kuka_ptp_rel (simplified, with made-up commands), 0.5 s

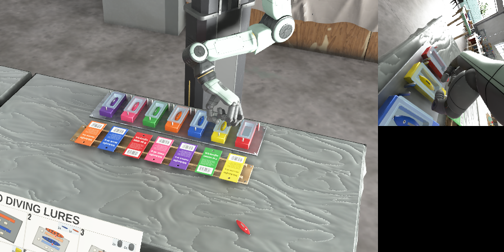R joints 95 -20 112 44 -101 -132, 207 -224 45, 25 -30 -92, 82 57 4, 12, tips 22 34 129, 23 78 130, 8 53 88, -14 48 79. Torso joints 785. Base. Camera 1232 -1118 1113, -63 46 -62, 58 82 2

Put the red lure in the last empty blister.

PTP_REL {A1 -0.35, A2 -0.25, A3 2.59, A4 0.44, A5 -0.90, A6 2.48}
GRIP(16.0)
SET_thumb({thumb_x -0.1, thumb_y -2.2, thumb_z -0.6})
SET_index({index_x 0.0, index_y 3.2, index_z 0.1})
SET_middle({middle_x 0.2, middle_y 0.3, middle_z 1.0})
